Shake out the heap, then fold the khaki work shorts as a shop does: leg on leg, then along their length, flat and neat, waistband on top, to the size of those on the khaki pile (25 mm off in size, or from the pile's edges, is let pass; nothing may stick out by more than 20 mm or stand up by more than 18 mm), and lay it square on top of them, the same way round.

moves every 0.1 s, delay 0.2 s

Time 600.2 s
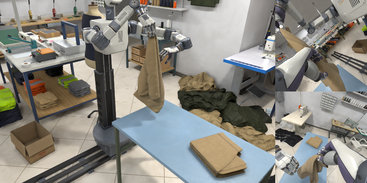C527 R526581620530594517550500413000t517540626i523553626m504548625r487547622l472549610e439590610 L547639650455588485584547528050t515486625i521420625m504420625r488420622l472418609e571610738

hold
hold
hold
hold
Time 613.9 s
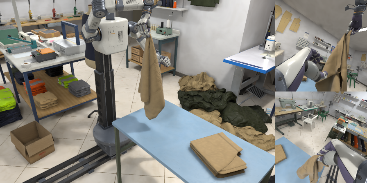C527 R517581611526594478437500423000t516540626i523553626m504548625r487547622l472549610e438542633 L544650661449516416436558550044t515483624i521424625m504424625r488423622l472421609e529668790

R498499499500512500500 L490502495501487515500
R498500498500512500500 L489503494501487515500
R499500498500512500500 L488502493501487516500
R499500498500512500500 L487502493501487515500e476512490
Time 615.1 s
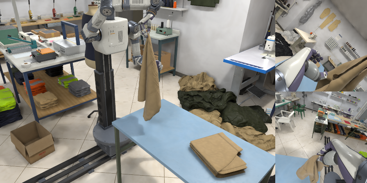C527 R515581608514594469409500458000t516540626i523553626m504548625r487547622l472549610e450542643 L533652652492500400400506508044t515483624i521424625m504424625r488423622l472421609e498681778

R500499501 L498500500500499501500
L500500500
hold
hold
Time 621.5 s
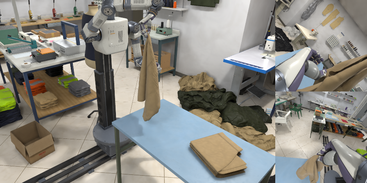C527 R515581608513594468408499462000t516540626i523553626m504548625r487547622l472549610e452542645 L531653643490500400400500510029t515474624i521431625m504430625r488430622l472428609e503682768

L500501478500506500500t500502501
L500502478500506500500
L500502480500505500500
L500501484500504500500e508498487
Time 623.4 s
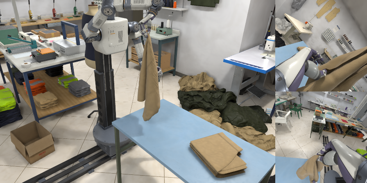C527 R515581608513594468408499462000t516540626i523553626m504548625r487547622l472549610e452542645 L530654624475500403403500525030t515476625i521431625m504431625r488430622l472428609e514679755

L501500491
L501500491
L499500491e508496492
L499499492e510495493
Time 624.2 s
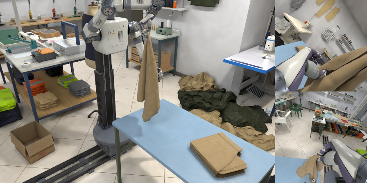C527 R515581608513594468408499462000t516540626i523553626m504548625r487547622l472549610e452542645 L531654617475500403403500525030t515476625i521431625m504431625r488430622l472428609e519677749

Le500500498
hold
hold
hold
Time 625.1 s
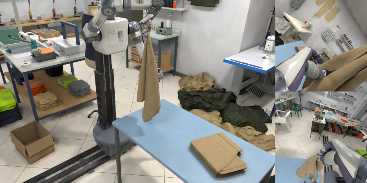C527 R515581608513594468408499462000t516540626i523553626m504548625r487547622l472549610e452542645 L530654616475500403403500525030t515476625i521431625m504431625r488430622l472428609e520677748

hold
hold
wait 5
L500500500500502500500t500497500i500501500r500506500l500506500
L499499499500504500500t501490498i500504499m500502499
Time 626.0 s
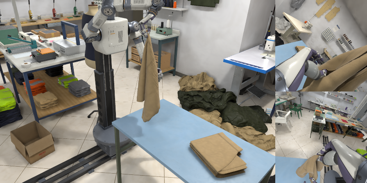C527 R515581608513594468408499462000t516540626i523553626m504548625r487547622l472549610e452542645 L530654616475500403403500525030t515476625i521431625m504431625r488430622l472428609e520677748

L499499498500505500500t500496499i500502500m500501500
L498500498500507500500t501490497i500506499m500503499r500503500l501502500
L498500498500508500500t500501500i500499500m500499500r500501500
L497499497500510500500t500495499i500503499m500501500
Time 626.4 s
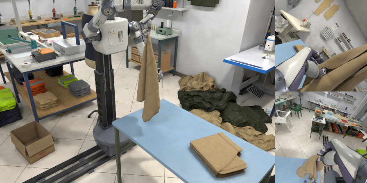C527 R515581608513594468408499462000t516540626i523553626m504548625r487547622l472549610e452542645 L530654616472500404404500528022t516469623i521433625m504432625r488435622l472434609e523676748

L497499496500511500500t499507502i500498501m500500501r500496500l500496500
L496499496500511500500e530482500
L497500496500511500500e532479499
L497500496500511500500e531478498
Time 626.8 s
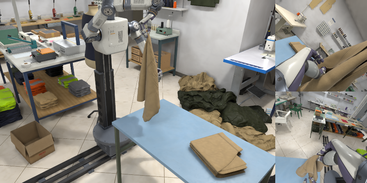C527 R515581608513594468408499462000t516540626i523553626m504548625r487547622l472549610e452542645 L528654614458500409409500542021t515469623i521434625m504433625r488435622l473433609e530672748

L497500496500511500500e528479497
L497499496500511499500e525480496
L496499497500510499500e519482496
L497499497500508500500
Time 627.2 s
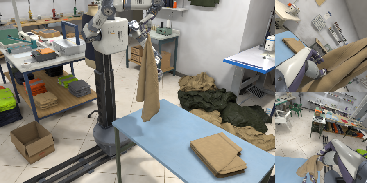C527 R515581608513594468408499462000t516540626i523553626m504548625r487547622l472549610e452542645 L527654613448499415415500552025t515473624i521433626m504433625r488433622l473431609e541664747

L498500498501506500500
L499500499501505500500
hold
hold
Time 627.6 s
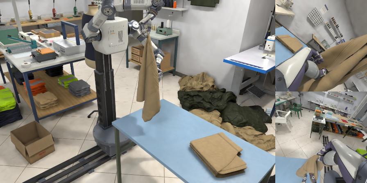C527 R515581608513594468408499462000t516540626i523553626m504548625r487547622l472549610e452542645 L525654612438500421421500562025t515473624i521433626m504433625r488433622l473430609e547659746

hold
hold
hold
hold
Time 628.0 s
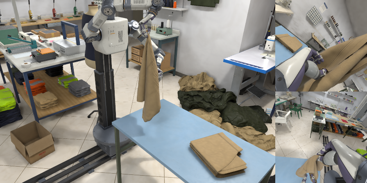C527 R515581608513594468408499462000t516540626i523553626m504548625r487547622l472549610e452542645 L525654612436500423423500564025t515473624i521433626m504433625r488433622l473430609e548657746

hold
hold
hold
hold
hold
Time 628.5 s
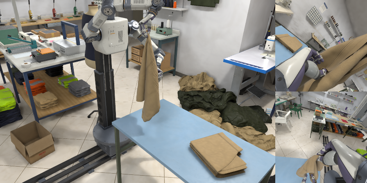C527 R515581608513594468408499462000t516540626i523553626m504548625r487547622l472549610e452542645 L525654612436500423423500564025t515473624i521433626m504433625r488433622l473430609e548657746

hold
hold
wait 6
R498499499500499500500 L502500503t500509500i500491500m500491500r500491500l500491500
R496499498500498500500 L505500508500498500500t500513500i500487500m500488500r500489500l500488500
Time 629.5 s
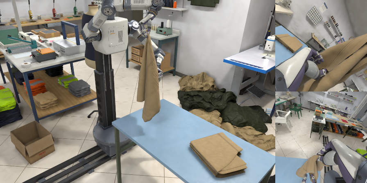C527 R515581608513594468408499462000t516540626i523553626m504548625r487547622l472549610e452542645 L525654612436500423423500564025t515473624i521433626m504433625r488433622l473430609e548657746

R494499496500496499500 L509500514500497500500t500511500r500489500e504500515
R492500495500494499500 L512500519499496500500e504501520
R489500493500492500500 L515501524499495500500e502502526
R488500491500490500500 L518502528500494500500e499504531
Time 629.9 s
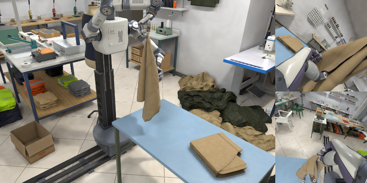C527 R513581607514594469409500459000t516540626i523553626m504548625r487547622l472549610e450541644 L527654615438500421421500562048t515485624i521421626m504422625r488421622l472419610e549658748

R487501490500489500500 L518502531500494500500e498504533
R486502489500489500500 L518503532500494500500e496505534
R485503488500488500500 L517505531500493500500
R484505487500487500500 L516507531500493500500
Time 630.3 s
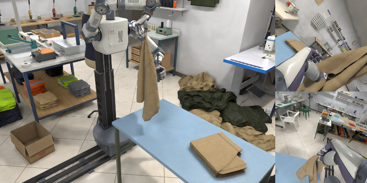C527 R509582604518594471415500447000t516540626i523553626m504548625r487547622l472549610e442538640 L534654626445500417417500555050t515485624i521420626m504421625r488420622l472419609e549658759

R483508487500487500500 L514512530500493500500
R483510487500487500500 L512516529500493500500
R484513487500487500500 L512520528499493500500
R485515488500487500500e471509480 L511522527499494500500
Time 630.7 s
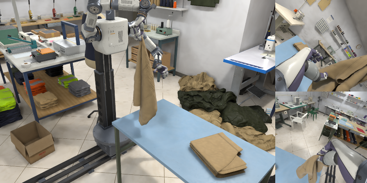C527 R503585599522594474425500434000t516540626i523553627m504548625r487547622l472549610e431537635 L540658637452500412412500548050t515486624i521420626m504421625r488420622l472419609e546661771

R488517490500487499500e473511480 L510524524500494500500
R490519492500488499500 L510524523500494500500
R494524495500491500500 L511525520500494500500
R498528499500495500500 L511526519500495500500
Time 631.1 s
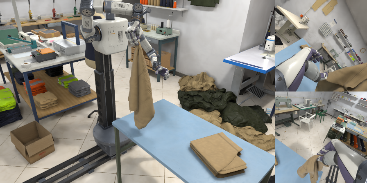C527 R499590595526594478436500423000t516540626i523553627m504548625r487547622l472549610e420540628 L544665646459500409409500541050t515486624i521420626m504421625r488420622l472419609e535667781

R502533502 L511527516500496500500
R504535503500499500500 L510525514
R504535503 L509523511500498500500
R504535503 L508522510500498500500
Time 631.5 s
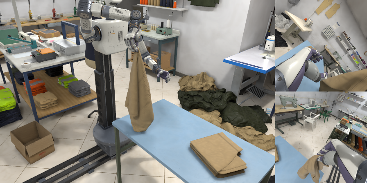C527 R498602594528594481443500418000t516540626i523553627m504548625r487547622l472549610e417543623 L549676654465500406406500535050t515486624i521420626m504421625r488420622l472419609e519674785

R505534505 L506522510500497500500
R506534506 L506521509e472508491
R509533509 L506520508500497500500e477506490
R512530511 L507519507500497500500e481505490
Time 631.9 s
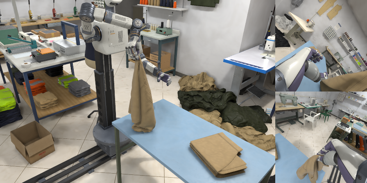C527 R500616595528594481443500418000t516540626i523553627m504548625r487547622l472549610e421548621 L552685658468501405405500532050t515486624i521420626m504421625r488420622l472419609e505679782

R517526515 L506518506e483504490
R521521518 L506515505500498500500e487503490
R524517520 L504513504e490502492
R525514522 L503510503500498500500e492502493
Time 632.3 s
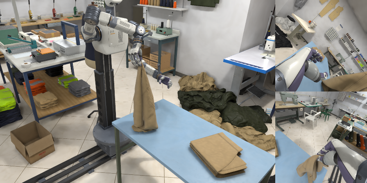C527 R504626599528594481443500418000t516540626i523553627m504548625r487547622l472549610e428552620 L554691660470500404404500530050t515486624i521420626m504421625r488420622l472419609e497681779

R526512522e529515506 L502508502e494502494
R527509523e528517505 L502507502500498500500e495501495
R527508523 L502506502
R526505522 L501504501
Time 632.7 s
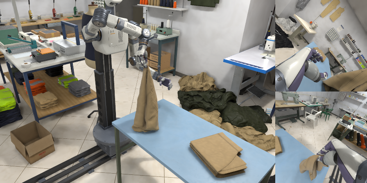C527 R514633608528594481443500418000t516540626i523553627m504548625r487547622l472549610e440556622 L556696662473500404404500527050t515486624i521420626m504421625r488420622l472419609e494682776

R523504521 L501503501500499500500
R520501518
R516501514
R511500510
